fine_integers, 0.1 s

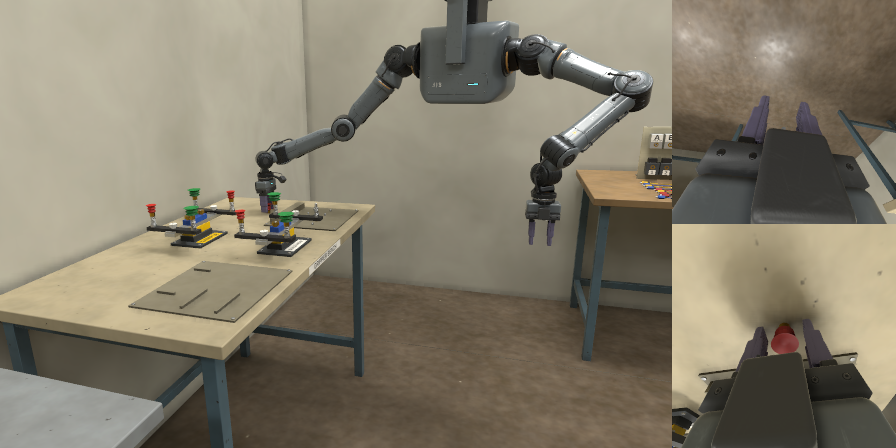R 300 -746 17, 0 0 -100, -97 -26 0, 52. L 301 371 47, 0 0 -100, 30 -96 0, 41. Base. Camera 1864 683 544, -79 -54 -28, -56 83 -3
29968,-74572,1652,24924,-19082,-53,5181,30083,37066,4700,-31060,-4705,-60,4113,0,0,0

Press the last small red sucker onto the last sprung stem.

29970,-74602,1650,24919,-19083,-24,1981,30088,37069,4692,-31058,-4705,-60,4113,4,-14,2
